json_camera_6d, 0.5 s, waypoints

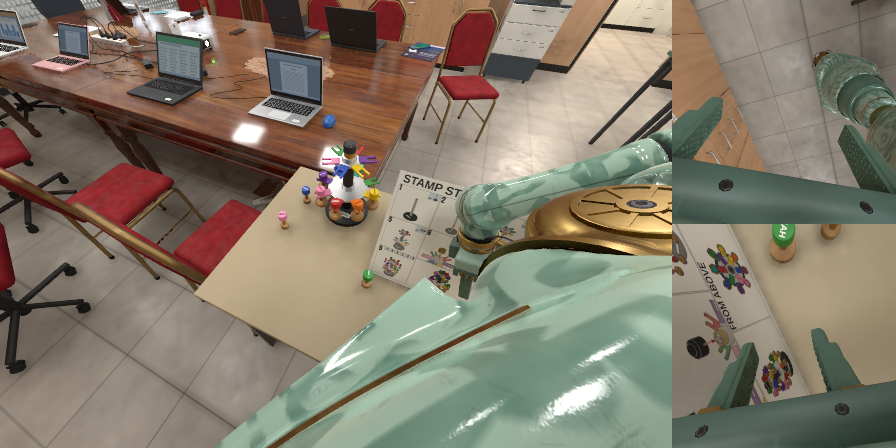R 298 133 538, 19 79 59, -60 56 -56, 51. L -476 285 -81, 0 61 79, 80 -47 36, 110. Base. Head -37 53. Camera 1422, 0 -61 -79
{"right": {"position": [0.298, 0.133, 0.538], "rotation": [0.775, 0.245, -0.582, -0.602, 0.565, -0.564], "gripper": 0.051}, "left": {"position": [-0.476, 0.285, -0.081], "rotation": [-0.596, -0.638, 0.488, 0.803, -0.474, 0.361], "gripper": 0.110}, "base": [0.000, 0.000, 0.000], "head": [-0.638, 0.919]}

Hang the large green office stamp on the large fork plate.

{"right": {"position": [0.374, 0.218, 0.521], "rotation": [0.320, 0.310, -0.895, -0.927, 0.300, -0.227], "gripper": 0.051}, "left": {"position": [-0.476, 0.285, -0.081], "rotation": [-0.595, -0.638, 0.488, 0.803, -0.473, 0.361], "gripper": 0.110}, "base": [0.000, 0.000, 0.000], "head": [-0.637, 0.919]}
